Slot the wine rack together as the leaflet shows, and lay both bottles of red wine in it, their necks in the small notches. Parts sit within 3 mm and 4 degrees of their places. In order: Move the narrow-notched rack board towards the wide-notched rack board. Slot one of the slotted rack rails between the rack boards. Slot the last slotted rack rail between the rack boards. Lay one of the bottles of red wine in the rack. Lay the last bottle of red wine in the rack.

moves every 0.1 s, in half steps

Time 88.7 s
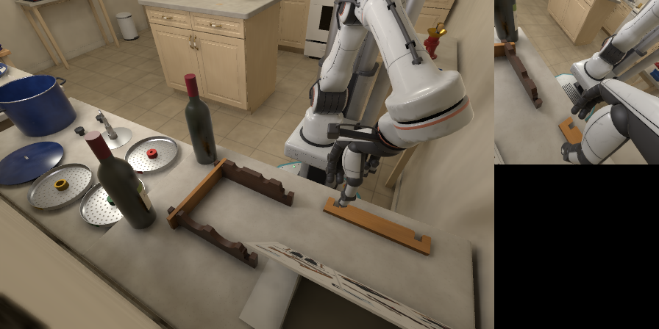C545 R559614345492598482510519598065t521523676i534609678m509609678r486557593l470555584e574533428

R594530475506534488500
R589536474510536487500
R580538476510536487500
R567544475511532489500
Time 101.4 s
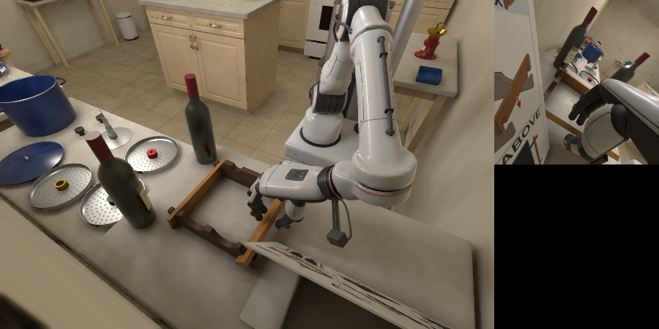C545 R514627335485598509416483551029t522541676i534590678m509590678r486557594l470555585e570539415

Rt500503500i500495500m500495500
Rt499503500i500495500m500495500
Rt499503500i500495500m500495500
Rt500504500i500495500m500495500
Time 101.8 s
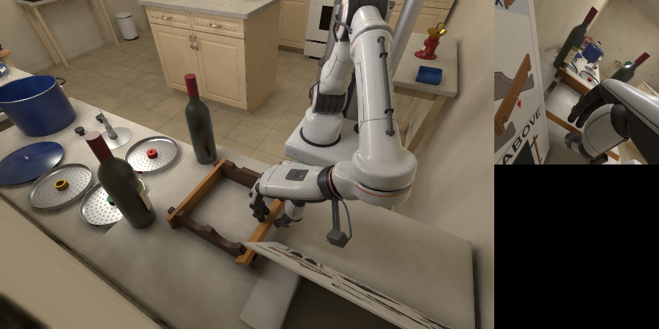C545 R514627335485598509416483551019t521543676i534584678m509584678r486557594l470555585e570539415

Rt500499500i500495500m500495500
Ri500495500m500495500
Ri500495500m500495500
Ri500494500m500499500
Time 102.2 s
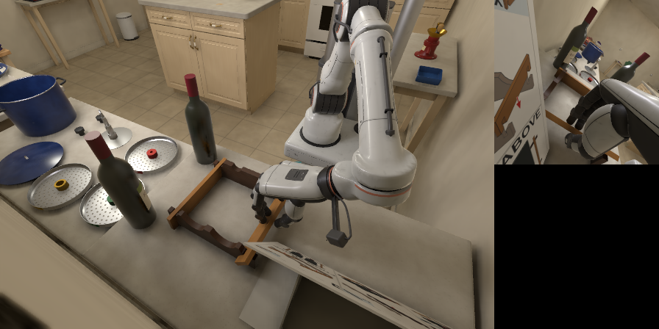C545 R514627335485598509416483551015t521542676i534578679m509579678r486557594l470555585e570539415

Rt501507499i499497499m500497499r500500499
R500500503t502520495i498492496m499492496r500501496l500501497
Rt503531490i496487494m499487493r500500496l501501496
Rt503532488i496485493m499486492r500500496l501501496
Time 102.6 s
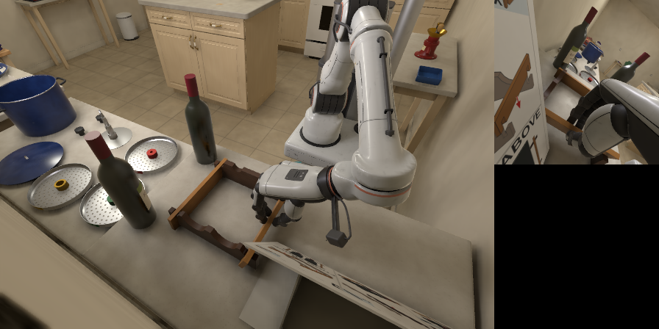C545 R514627335485598509416483551007t522549675i533577678m509577677r486557590l470556581e570539415

Rt503529489i496484493m499484492r500500496l501501496
Rt503528490i497483493r500500496
Rr500501496l500501497
Rr500501496l500501497
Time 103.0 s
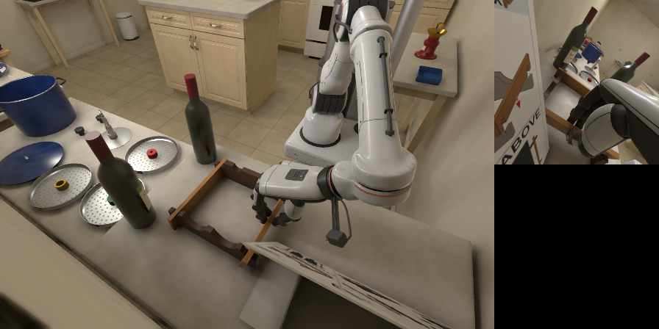C545 R514627335485598509416482551007t522549675i534576678m510577677r486558585l470558577e570539415

hold
Rr499501496l500501497
hold
R500498503500498500500
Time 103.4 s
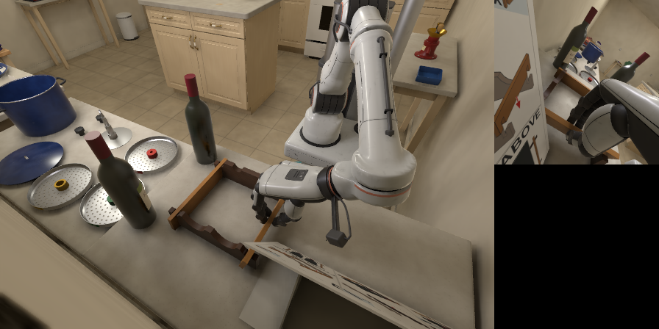C545 R514627335485598509416482551007t522549675i534576678m510576677r486559581l469559573e570539415

Rr500502499l500501499
R498498501500500500500
hold
hold
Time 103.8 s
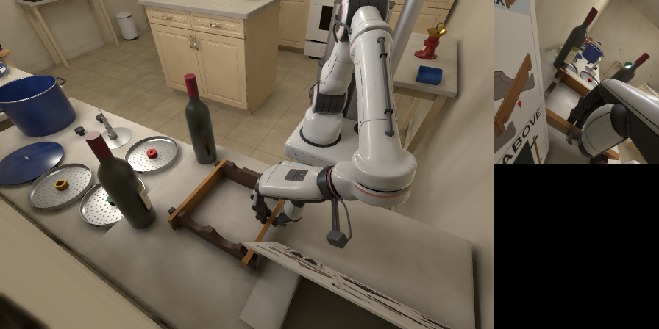C545 R514627335485598509416482551007t522549675i534576678m510576677r486560580l469560573e570539415

hold
R497498505494500492500
R495498507490500485500
R492498509488500479500t502529489i496485493r499501499
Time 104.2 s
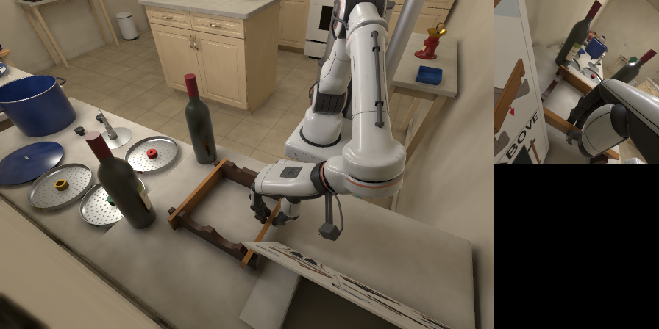C545 R514627335492600505415491551007t522548676i534576678m510576677r486560580l469560573e569538417

R491498507486498475500
R492506506488498481500
R497514505493500491500
R500524503
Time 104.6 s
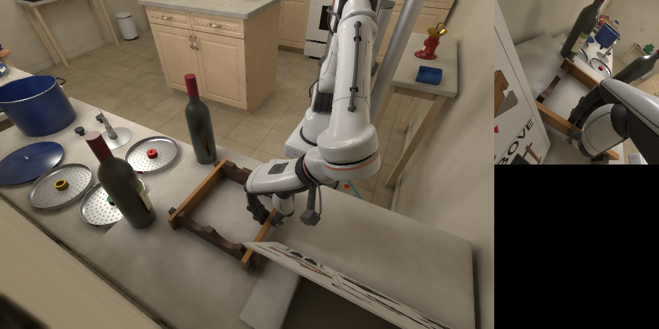C545 R513629335504600498414504551006t522549675i533576677m510576677r485561579l469560573e567536421

R500526503t501521493i498488496m498489494
R500516503t500507498i499496499m499496498
R500506503t500499500i500501500m500501500
Rt500499500i500502500m501501500
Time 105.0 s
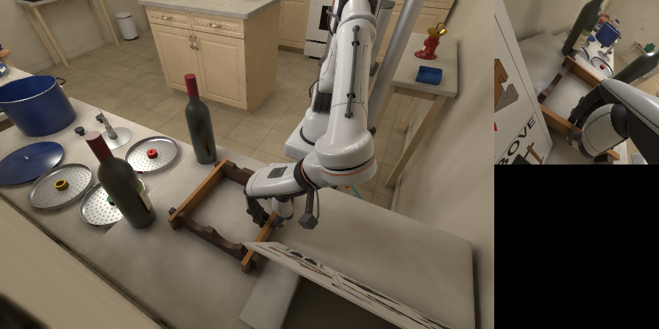C545 R513632335504600498414504551010t521547676i533577678m510577677r485561579l469560573e567536421

Rt500499500i500502500m501502500
Rt500498500i500502500m500502500
Rt500495500i500507500m500507500r500499502l500499502
Rt500494500i500510500m499511500l500500504
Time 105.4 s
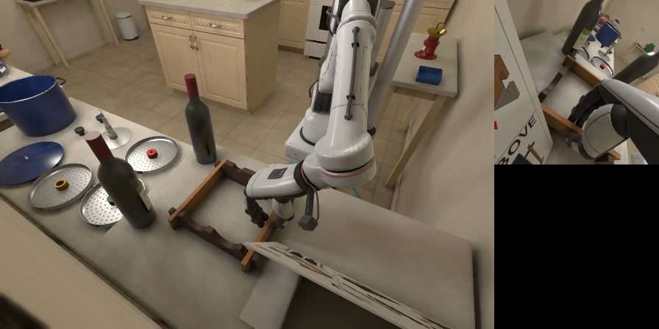C545 R513632335504600498414504551019t521543676i533583678m510583677r485560581l468559574e567537421

Rt500497500i501508500r500497508l501498505
Rt500500501r500498506l502497508
Rt500503501l502497505
Ri500501500r500500503l501498504
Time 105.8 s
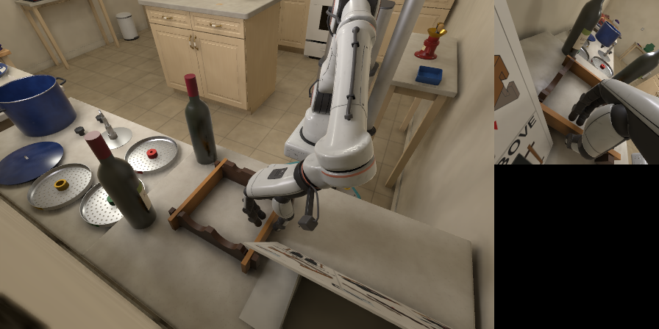C545 R513632335504600498414504551026t521542677i534589678m509590677r486558588l470556581e567537421

Rr500500503l500500503
Rr500500503l500500503
Rr500500503
R501494502r500500503
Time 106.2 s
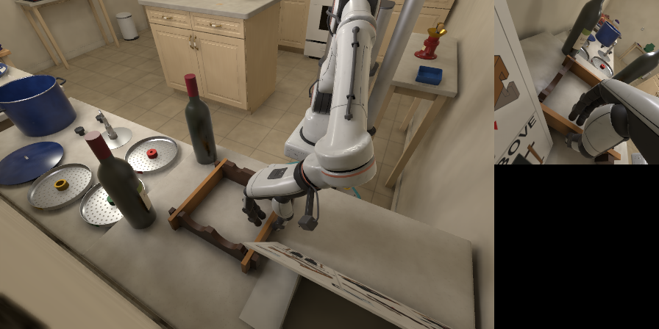C545 R513632335504600498414504551025t521544677i534590678m509590677r486557592l469556585e567537421

R501474502
R500450503
R500436503494492499500
R500438500489482499500
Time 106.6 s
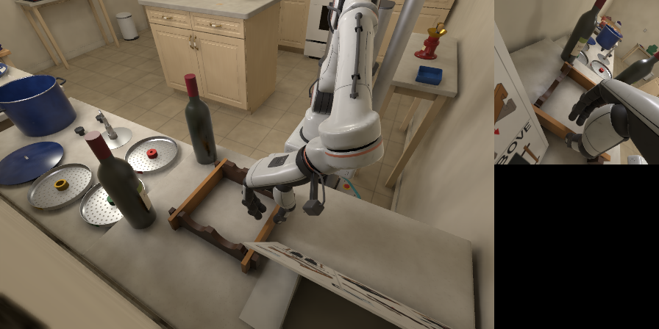C545 R513622335504600495412506547025t521544677i534590678m509590677r486558593l469556585e568535424

R502442499485476497500
R500450497481472495500
R498450497479470496500
R497448500479470496500
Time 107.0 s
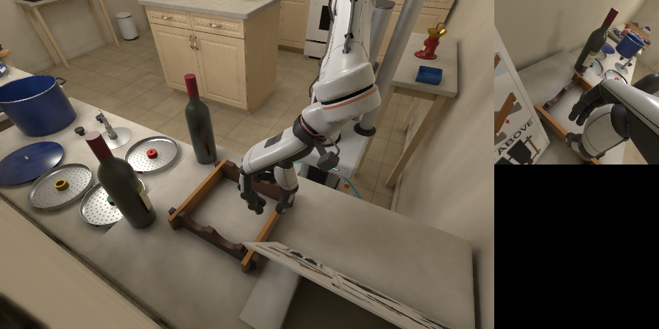C545 R513611333510598483405514526025t521544677i534590678m509590677r486558593l469556585e570531437

R494448502479472496500
R491450505479472496500
R487448510479470496500
R486446511479470496500
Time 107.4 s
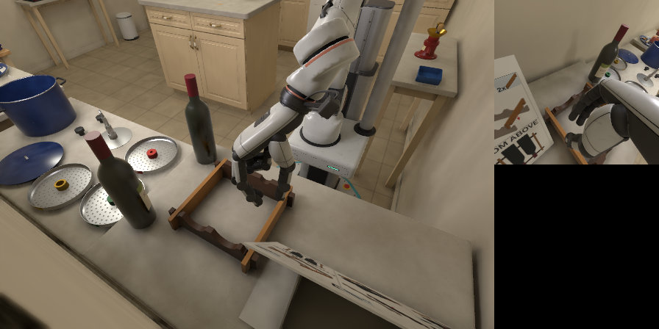C545 R512600333518594472402520502025t521544677i534590678m509590677r486558593l469556585e573528450

R483442514479470496500
R481442518479472496500
R479440522479472496500
R476438524479470496500
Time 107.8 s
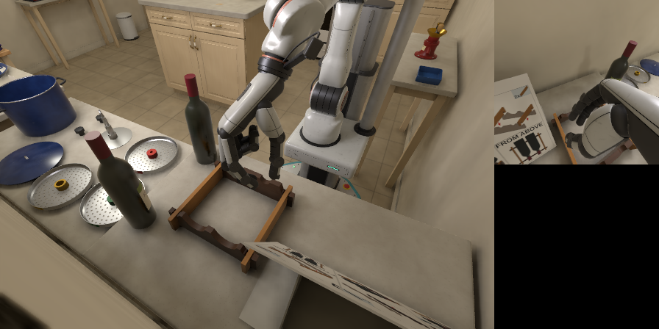C545 R508587336529589464405521477025t521544677i534590678m509590677r486558593l469556585e577528459

R474436525479470496500
R471432528479472496500
R469432529480472498500
R470434526482474496500
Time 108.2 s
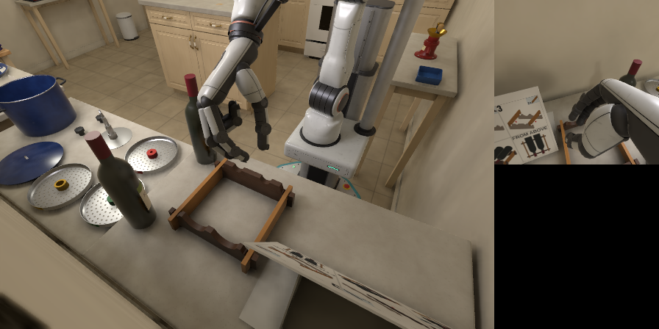C545 R502572341540582458413518454025t521544677i534590678m509590677r486558593l469556585e578528460

R478448520486480498500
R485464514490486497500
R493480508
R497494502499498498500
